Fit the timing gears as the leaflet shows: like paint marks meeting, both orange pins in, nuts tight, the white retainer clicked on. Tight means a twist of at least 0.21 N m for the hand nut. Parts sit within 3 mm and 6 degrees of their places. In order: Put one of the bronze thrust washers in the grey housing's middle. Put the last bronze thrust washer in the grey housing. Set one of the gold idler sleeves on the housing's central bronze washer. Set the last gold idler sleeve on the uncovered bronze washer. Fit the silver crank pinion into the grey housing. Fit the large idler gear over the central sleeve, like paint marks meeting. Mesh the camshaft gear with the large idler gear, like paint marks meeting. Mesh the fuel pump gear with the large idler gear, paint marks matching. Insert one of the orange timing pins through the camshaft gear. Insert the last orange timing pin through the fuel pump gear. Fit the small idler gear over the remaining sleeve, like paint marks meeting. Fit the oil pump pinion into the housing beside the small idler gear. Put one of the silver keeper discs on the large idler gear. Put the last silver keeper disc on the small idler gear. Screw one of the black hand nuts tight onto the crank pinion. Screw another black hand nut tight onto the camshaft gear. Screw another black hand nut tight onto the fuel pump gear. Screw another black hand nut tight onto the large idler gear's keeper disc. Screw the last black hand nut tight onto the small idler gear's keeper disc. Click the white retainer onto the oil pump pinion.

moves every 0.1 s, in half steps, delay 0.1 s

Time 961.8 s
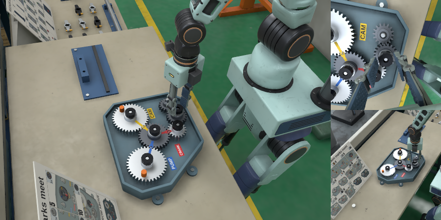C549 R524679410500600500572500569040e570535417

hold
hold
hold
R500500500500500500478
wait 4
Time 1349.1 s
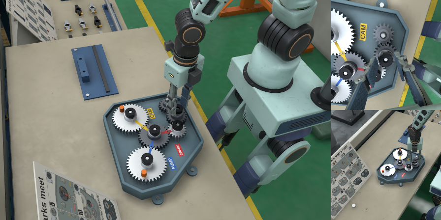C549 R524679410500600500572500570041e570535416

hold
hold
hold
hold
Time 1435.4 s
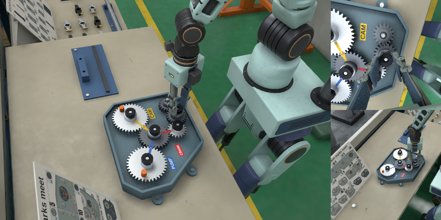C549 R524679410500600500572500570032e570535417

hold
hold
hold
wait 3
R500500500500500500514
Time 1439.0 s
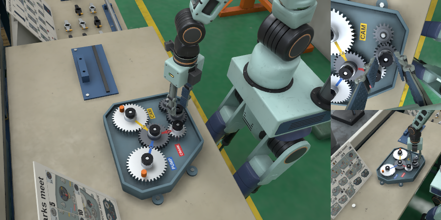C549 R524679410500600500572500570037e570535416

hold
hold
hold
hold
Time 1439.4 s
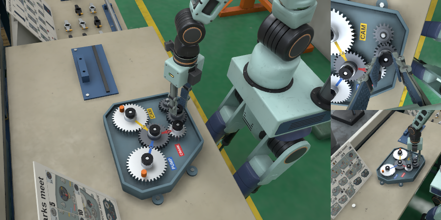C549 R524679410500600500572500570031e570535416

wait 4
R500500500500500500514
R500500500500500500509
hold
hold
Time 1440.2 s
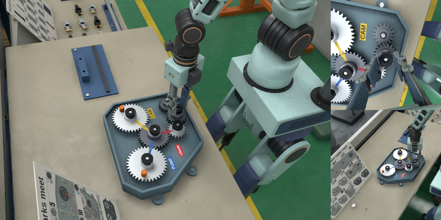C549 R524679410500600500572500570041e570535416

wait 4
R500500500500500500478
hold
hold
hold
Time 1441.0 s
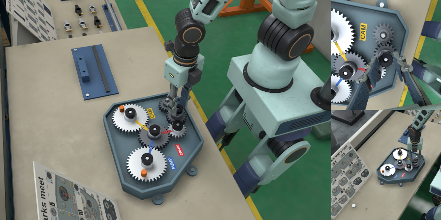C549 R524679410500600500572500570033e570535416

hold
hold
hold
hold
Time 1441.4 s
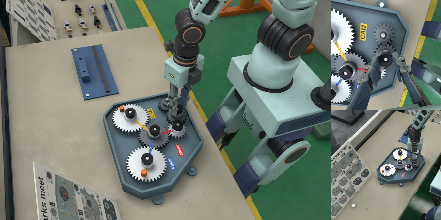C549 R524679410500600500572500570031e570535416

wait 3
R500500500500500500515
R500500500500500500509
hold
hold
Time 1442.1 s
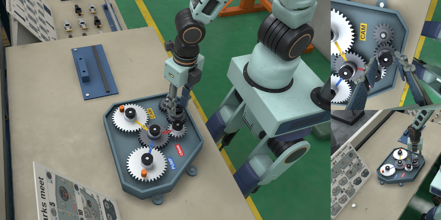C549 R524679410500600500572500570040e570535416

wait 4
R500500500500500500478
hold
hold
hold
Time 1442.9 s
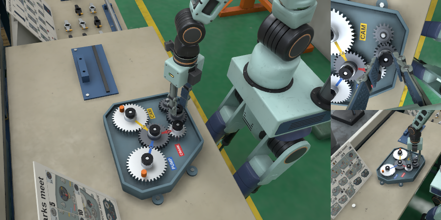C549 R524679410500600500572500570032e570535416

hold
hold
hold
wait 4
R500500500500500500515
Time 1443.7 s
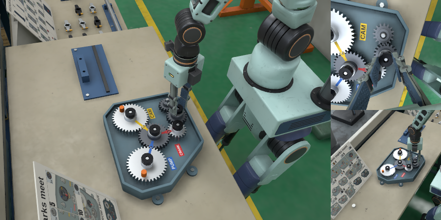C549 R524679410500600500572500570031e570535416

R500500500500500500509
hold
hold
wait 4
R500500500500500500478
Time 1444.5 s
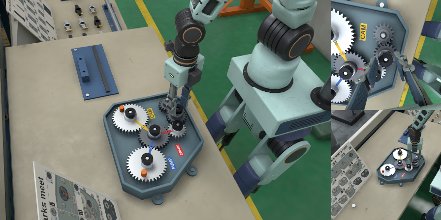C549 R524679410500600500572500570041e570535416

hold
hold
hold
hold
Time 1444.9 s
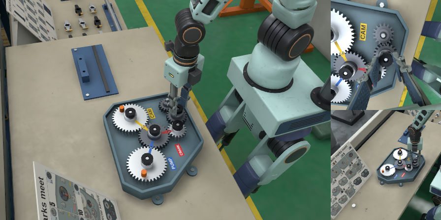C549 R524679410500600500572500570032e570535416

hold
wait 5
R500500500500500500514
R500500500500500500509
hold
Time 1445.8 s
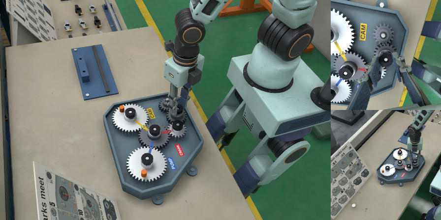C549 R524679410500600500572500570031e570535416

hold
hold
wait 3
R500500500500500500478
hold
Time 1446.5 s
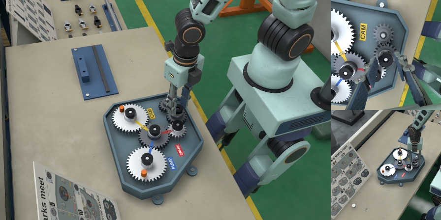C549 R524679410500600500572500570040e570535416

hold
hold
hold
hold
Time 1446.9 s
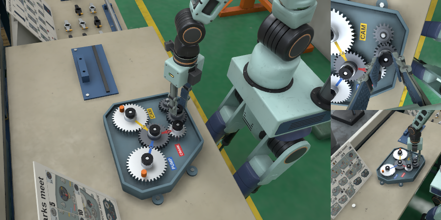C549 R524679410500600500572500570032e570535416

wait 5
R500500500500500500515
R500500500500500500509
hold
hold
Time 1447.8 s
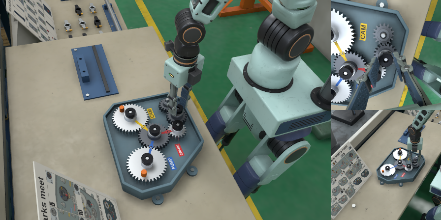C549 R524679410500600500572500570040e570535416

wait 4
R500500500500500500478
hold
hold
hold
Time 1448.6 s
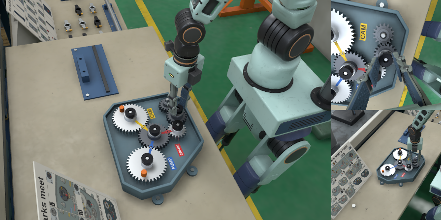C549 R524679410500600500572500570032e570535416

hold
hold
hold
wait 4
R500500500500500500514
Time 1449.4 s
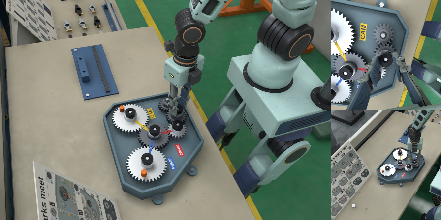C549 R524679410500600500572500570031e570535416

R500500500500500500509
hold
hold
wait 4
R500500500500500500478
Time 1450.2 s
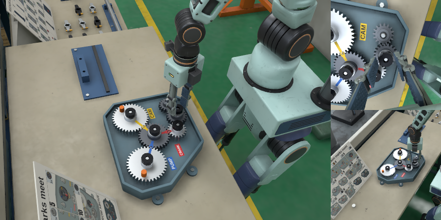C549 R524679410500600500572500570041e570535416

hold
hold
hold
hold
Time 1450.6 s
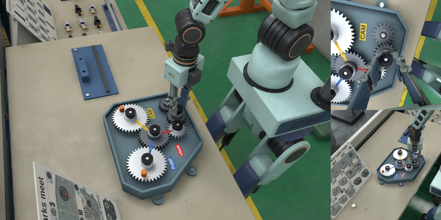C549 R524679410500600500572500570032e570535416

hold
hold
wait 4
R500500500500500500515
R500500500500500500509
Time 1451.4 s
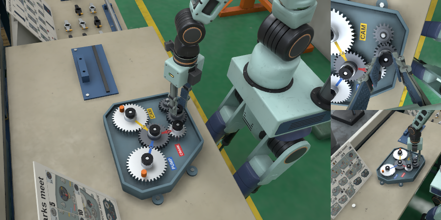C549 R524679410500600500572500570031e570535416

hold
hold
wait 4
R500500500500500500478
hold
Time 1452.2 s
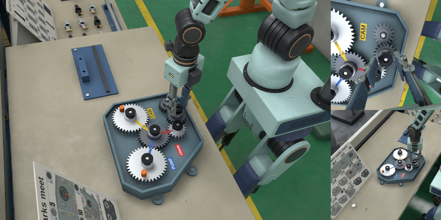C549 R524679410500600500572500570040e570535416

hold
hold
hold
hold
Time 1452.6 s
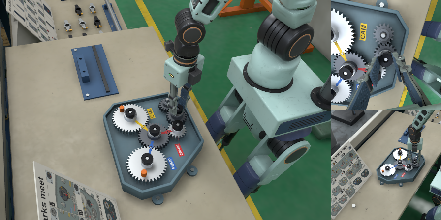C549 R524679410500600500572500570032e570535416

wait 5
R500500500500500500515
R500500500500500500509
hold
hold
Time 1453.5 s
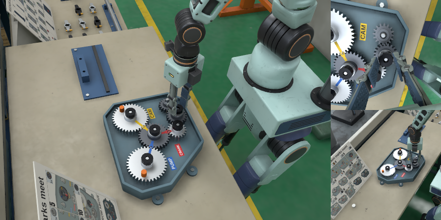C549 R524679410500600500572500570041e570535416

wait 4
R500500500500500500478
hold
hold
hold
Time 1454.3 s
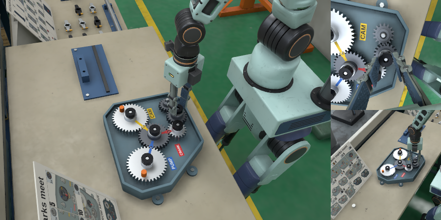C549 R524679410500600500572500570032e570535417

hold
hold
hold
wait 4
R500500500500500500514
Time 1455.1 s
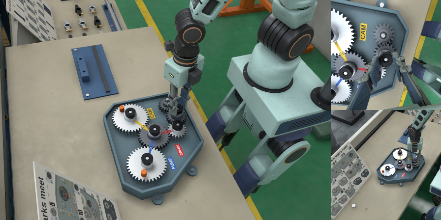C549 R524679410500600500572500570031e570535416

R500500500500500500509
hold
hold
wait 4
R500500500500500500478
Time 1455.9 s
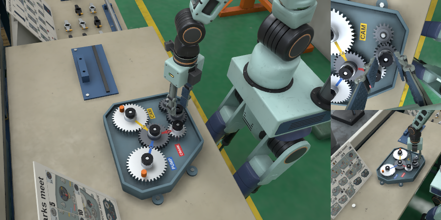C549 R524679410500600500572500570041e570535416

hold
hold
hold
hold
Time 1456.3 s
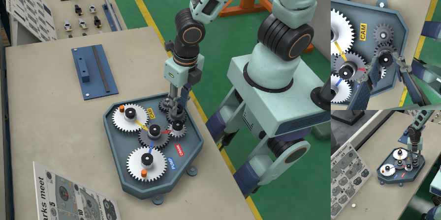C549 R524679410500600500572500570032e570535416

hold
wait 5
R500500500500500500514
R500500500500500500509
hold
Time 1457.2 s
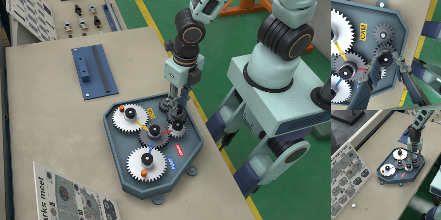C549 R524679410500600500572500570032e570535416

hold
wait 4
R500500500500500500478
hold
hold
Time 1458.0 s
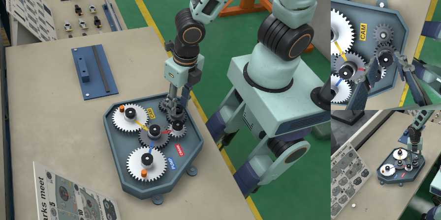C549 R524679410500600500572500570039e570535416

hold
hold
hold
hold
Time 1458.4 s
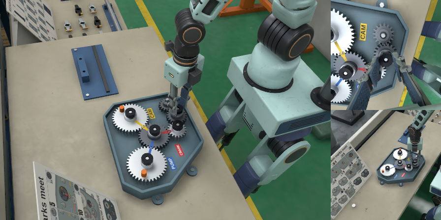C549 R524679410500600500572500570031e570535416

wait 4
R500500500500500500515
R500500500500500500509
hold
hold
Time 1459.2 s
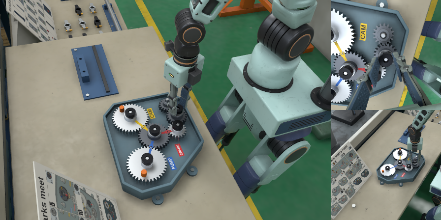C549 R524679410500600500572500570038e570535416

hold
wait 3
R500500500500500500478
hold
hold
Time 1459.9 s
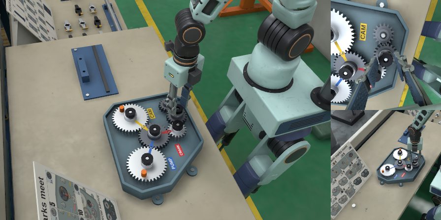C549 R524679410500600500572500570035e570535416

hold
hold
hold
hold
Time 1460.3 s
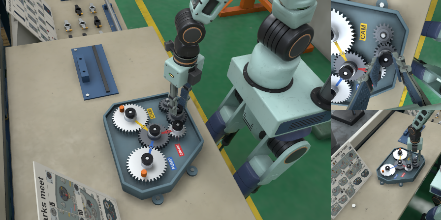C549 R524679410500600500572500570031e570535416

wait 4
R500500500500500500514
R500500500500500500509
hold
hold
hold
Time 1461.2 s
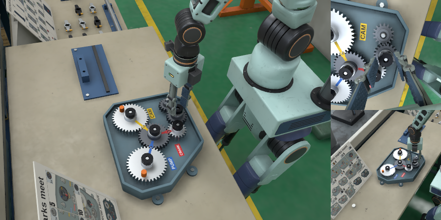C549 R524679410500600500572500570041e570535416

hold
hold
hold
R500500500500500500478
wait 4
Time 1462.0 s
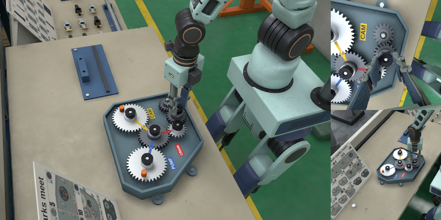C549 R524679410500600500572500570032e570535416

hold
hold
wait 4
R500500500500500500515
R500500500500500500509
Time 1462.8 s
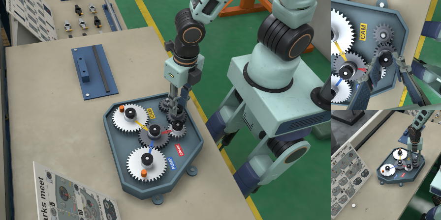C549 R524679410500600500572500570031e570535416

hold
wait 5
R500500500500500500478
hold
hold
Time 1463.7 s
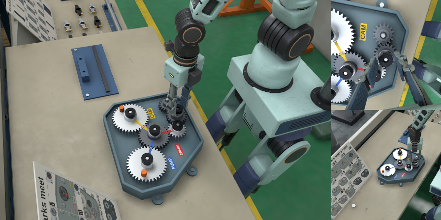C549 R524679410500600500572500570040e570535416

hold
hold
hold
hold
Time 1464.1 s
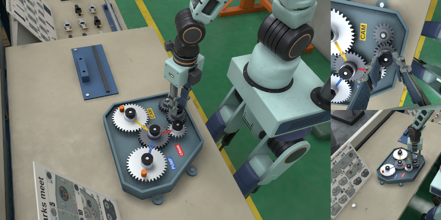C549 R524679410500600500572500570031e570535416

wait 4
R500500500500500500514
R500500500500500500509
hold
hold
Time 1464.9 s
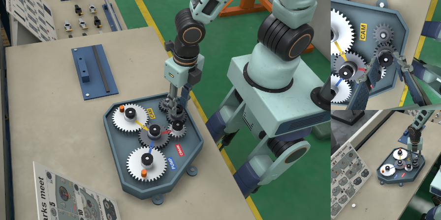C549 R524679410500600500572500570041e570535416

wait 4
R500500500500500500478
hold
hold
hold
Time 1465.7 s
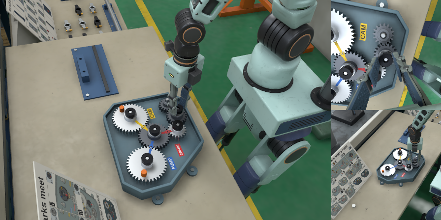C549 R524679410500600500572500570032e570535416

hold
hold
hold
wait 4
R500500500500500500515
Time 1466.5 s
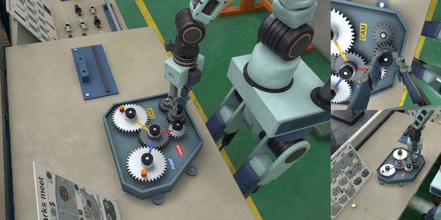C549 R524679410500600500572500570031e570535416

R500500500500500500509
hold
hold
hold
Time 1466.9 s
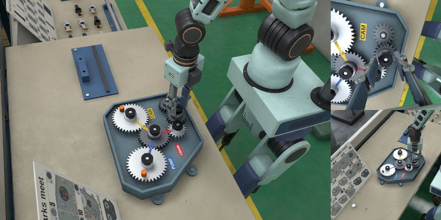C549 R524679410500600500572500570041e570535416

hold
hold
hold
R500500500500500500478
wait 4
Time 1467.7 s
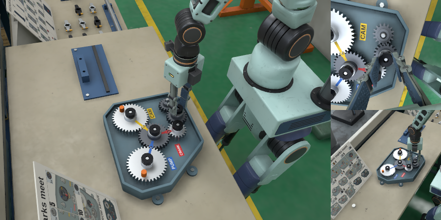C549 R524679410500600500572500570032e570535416

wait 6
R500500500500500500514
R500500500500500500509
hold
hold
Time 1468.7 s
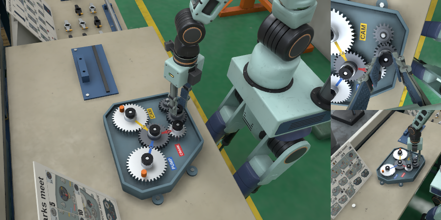C549 R524679410500600500572500570031e570535416

hold
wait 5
R500500500500500500478
hold
hold
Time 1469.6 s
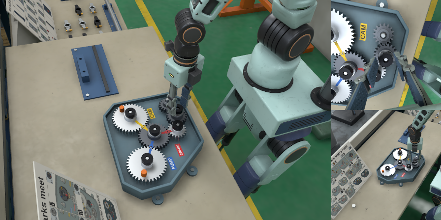C549 R524679410500600500572500570041e570535416

hold
hold
hold
hold
